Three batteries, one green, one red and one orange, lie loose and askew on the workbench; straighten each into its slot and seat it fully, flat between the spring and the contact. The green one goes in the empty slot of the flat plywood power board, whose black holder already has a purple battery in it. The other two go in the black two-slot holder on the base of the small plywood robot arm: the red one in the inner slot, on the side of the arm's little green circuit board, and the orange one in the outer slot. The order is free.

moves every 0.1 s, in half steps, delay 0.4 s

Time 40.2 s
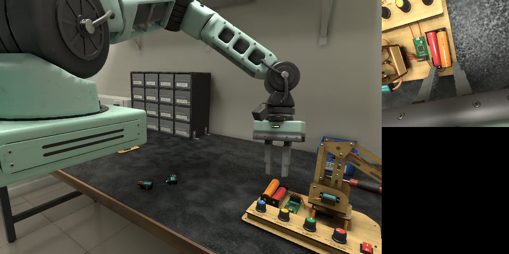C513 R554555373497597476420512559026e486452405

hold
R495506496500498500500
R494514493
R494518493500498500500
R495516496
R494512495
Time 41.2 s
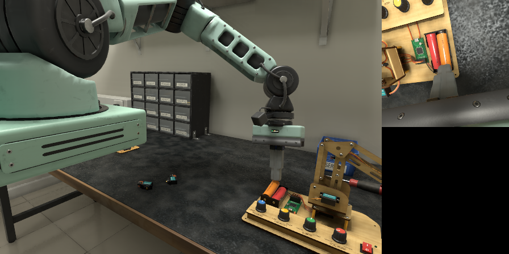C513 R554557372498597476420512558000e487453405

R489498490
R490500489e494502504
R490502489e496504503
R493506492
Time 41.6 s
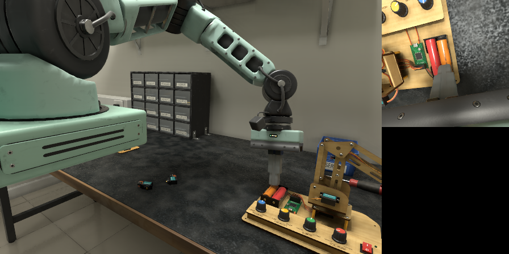C513 R552559370497597476420512558000e487453405

R494510493
hold
R494510495
hold
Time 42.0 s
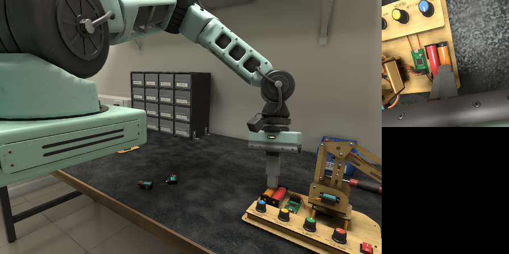C513 R551560369497597476420512558000e487453406

hold
R496494498500500500500
R496474505503500499540
R499448513507500494540
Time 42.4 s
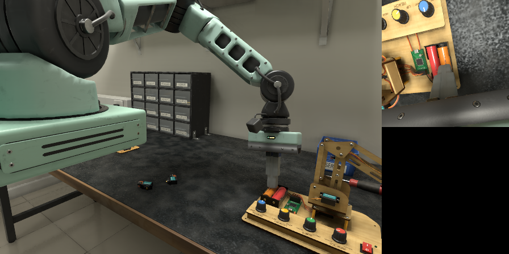C513 R551560368498597477420512558000e487453405

R500430515511500490540
R494424513515500487540
R489430506517500488531
R486440502513500491500e468440474
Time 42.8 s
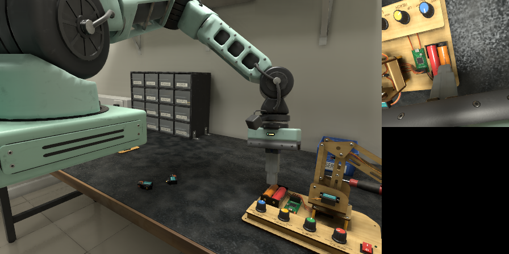C513 R550557369499598478420512558000e486451405

R486454498510502493500e471458482
R486468498506500496500
R493478497
hold
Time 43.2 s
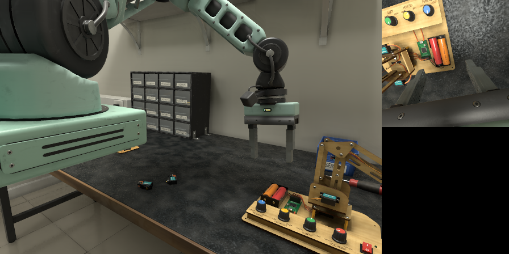C513 R549542371507599489421512560069e480436400

R498496499
hold
hold
hold
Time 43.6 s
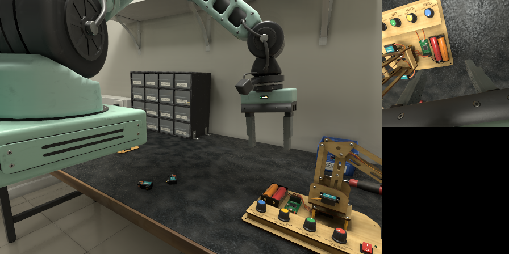C513 R547536371510599493421512560069e475429396

hold
hold
hold
hold
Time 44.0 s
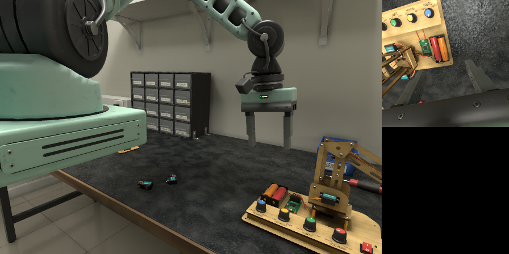C513 R547536371510599493421512560069e475428396

hold
hold
hold
hold
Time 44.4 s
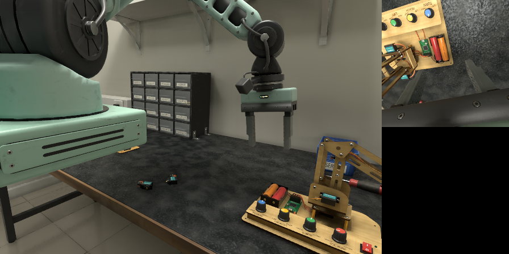C513 R547536371510599493421512560069e475428396

done
